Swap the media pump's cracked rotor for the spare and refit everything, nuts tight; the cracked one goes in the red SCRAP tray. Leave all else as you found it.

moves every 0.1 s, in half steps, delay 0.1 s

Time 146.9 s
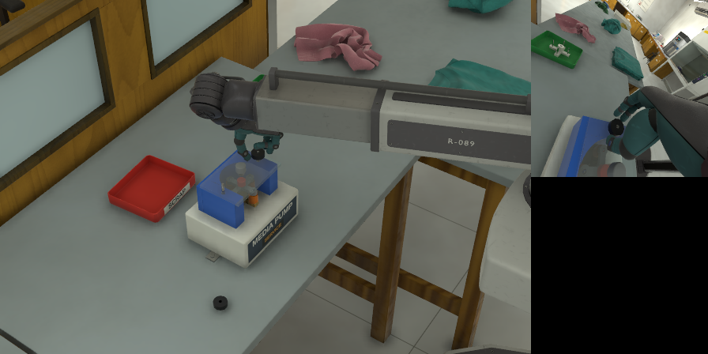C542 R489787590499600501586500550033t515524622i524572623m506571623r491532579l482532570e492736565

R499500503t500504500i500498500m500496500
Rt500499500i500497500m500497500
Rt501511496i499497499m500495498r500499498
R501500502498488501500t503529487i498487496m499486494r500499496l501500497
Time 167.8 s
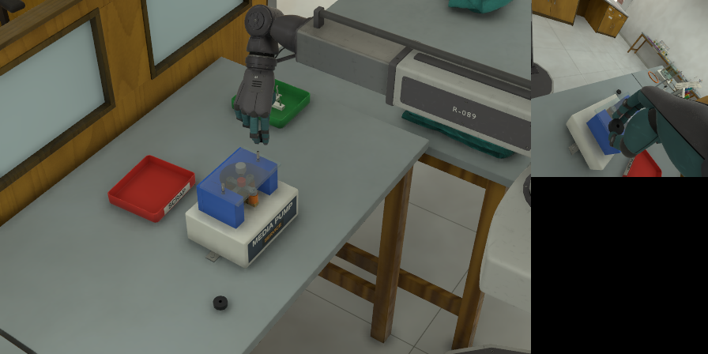C542 R492781597500600500474500403022t514529621i524565623m506567623r492529564l483531556e516731610

R535566556500574500500
R535566556503574501500
R534566554503572501500
R530568552503568501500
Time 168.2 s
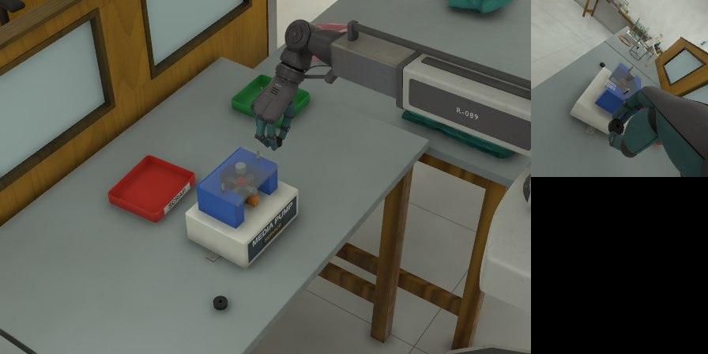C542 R499793607500600499432500426022t514529622i524565623m506567623r492529564l483531556e535743614

R526576545503560501500
R524586537502548499500
R515584526502532499500
R508576514503518501500
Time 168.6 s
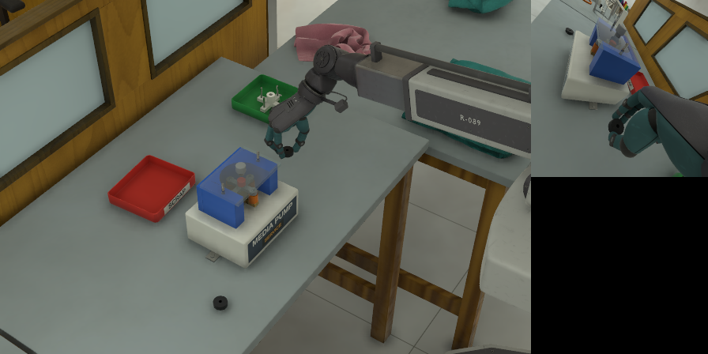C542 R505809617500600500406500467022t514529622i524565623m506567623r492529564l483531556e548757613

R503558505
R501540502500502500500t502513496i498493498m500493497
R500524500t501505499i499497500m500497499
R500514500t500499500i500501500m500501500r500500501
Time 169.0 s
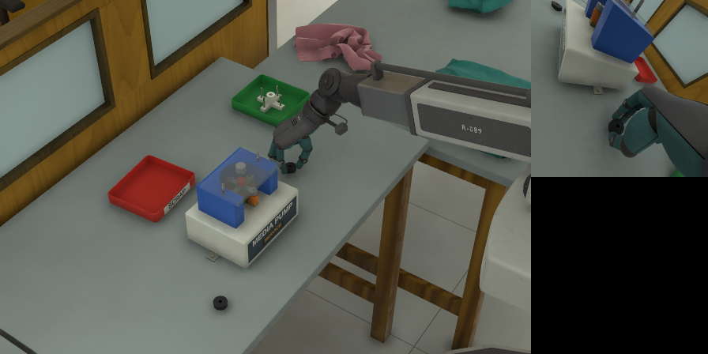C542 R507825620500600500402500479022t514529622i524565623m506567623r492529564l483531556e549768612

R498506501r500500501
Ri500501500m500501500r500500499
Rt500499500i500501500m500501500r500500499
Rt500497500i500503500m500503500r499500500
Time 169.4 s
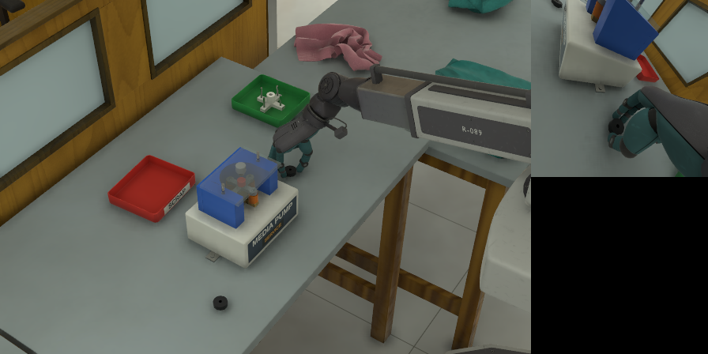C542 R507827620500600500402500479026t514527622i524567623m506569623r492529564l483531557e549769612

Rt500493500i500507500m500507500r500500503l500499504
Rt500495500i500506500m500505500r500501505l500500504
Rr500501505l500500507
Rt501499500l500500506
Rt501498500i500502500m500501500r499501503l500501508
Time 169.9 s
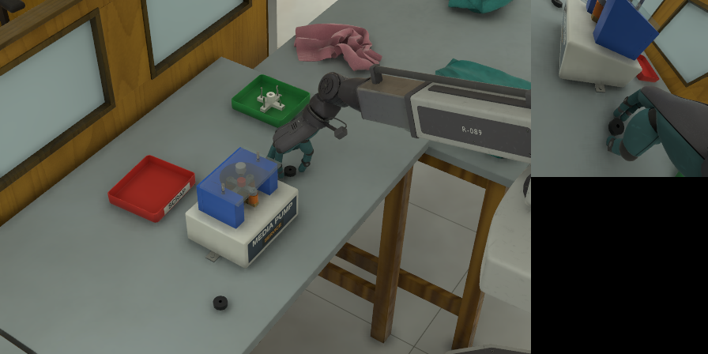C542 R507827620500600500402500479037t514521622i524573623m506574623r492530569l482531561e549769612

Rr499501503l500501505
Rr499501503l500502504
R500496500r500501503l500501502
R500486500l500501502
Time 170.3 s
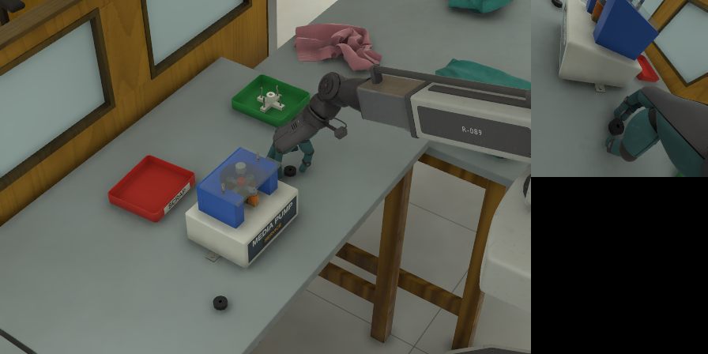C542 R507827620500600500402500479040t515520622i524575623m506575623r491531574l482532567e549769612

R498468501r500500502
R497450499l501500502
R494432494
R488412484r500500501
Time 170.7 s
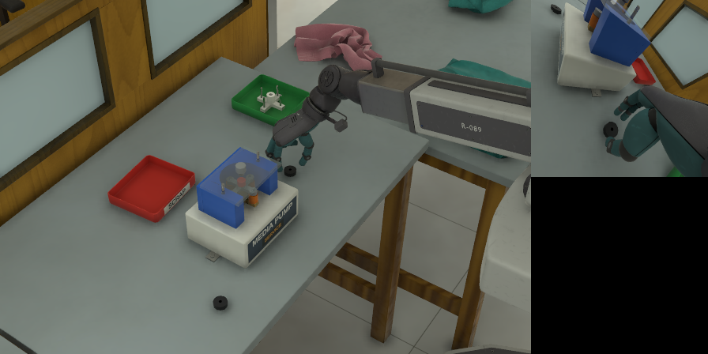C542 R507820620500600500402500479041t515520622i524575623m506575623r491532577l481532569e549763612

R480404470t500503500i500497500m500497500l500500501
R472404456500502500500t500502500i499499500m500499500
R463410445t500508499i499496500m500497500r500499498l501500499
R456414437500502500500t500502500i500498500r500500499l501501501
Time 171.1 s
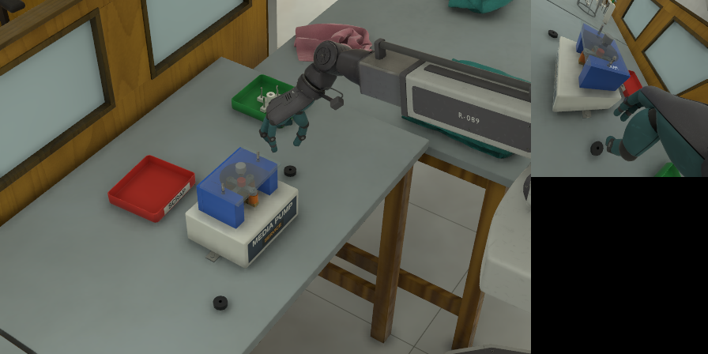C542 R502800613500600501402500480037t515521622i524574623m506573623r491532578l482532570e547746605

R453420432t500502500l501500500
R452428426498502501500t501508498i500495499m500495499r500499498l501500499
R450440423498504501500t500499500i500499500m501500500r500499500l500500501
R448458424t500506499i499496500m500497500r500499499l501500500
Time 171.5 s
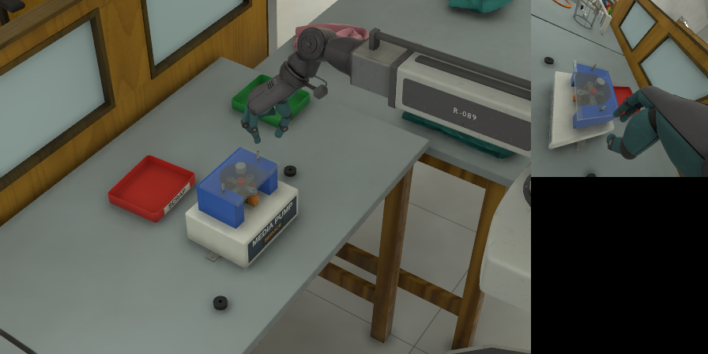C542 R493781598500600501402500481030t515526621i524571623m506571623r491531578l482532570e539731592

R451472429498502501500t499496501i500501500m500501500r500500501l500501502
R461484442i500501500m500501500
R471496459
R483514475
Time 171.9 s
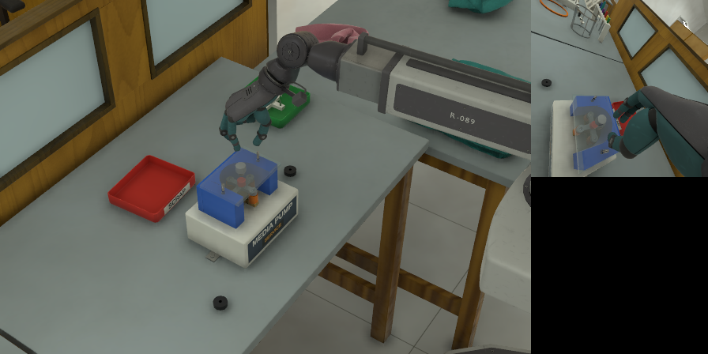C542 R483775583500600501401500483027t515528621i523569623m506570622r491531578l482532570e531725578

R491524489
R496524498
R499518503
R501510502
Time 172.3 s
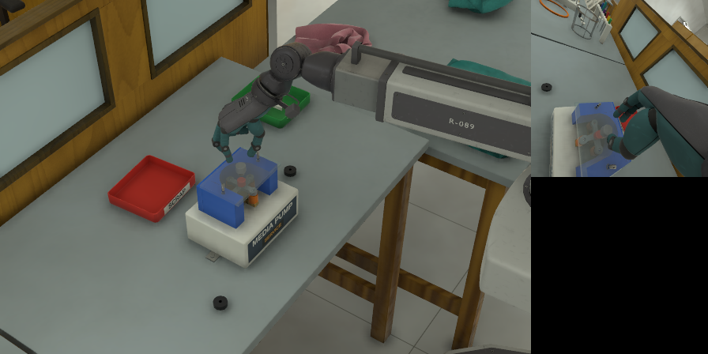C542 R480778578500600500401500483031t515525622i523570623m506571622r491531579l482532571e529729575

R501506502
hold
hold
hold
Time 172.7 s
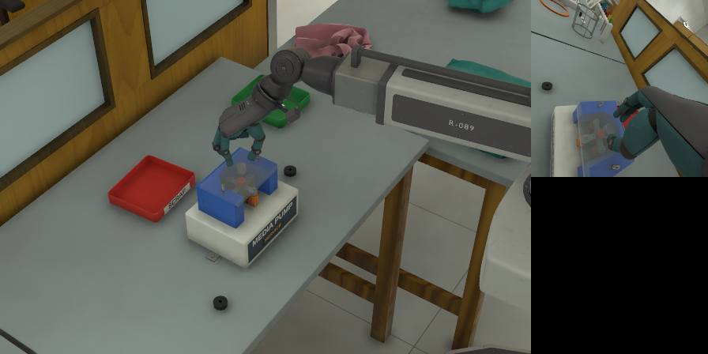C542 R480780578500600500401500483031t515525622i523570623m506571622r491531579l482532571e529730575

R499510503
R501520502
R501524502
R501522502t500501500m500499500
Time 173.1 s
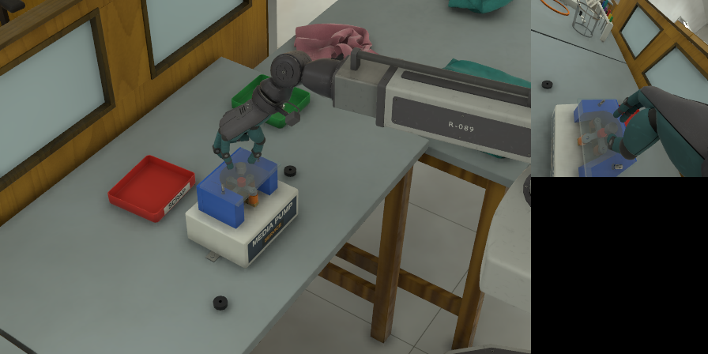C542 R480783578500600500401500483031t515525622i523570623m506571622r491531579l482532571e529732575

R501516502t500505500i500496500m500496500
R499510503i500493500m500492500
Ri500496500m500496500
Rt500504500i500496500m500496500
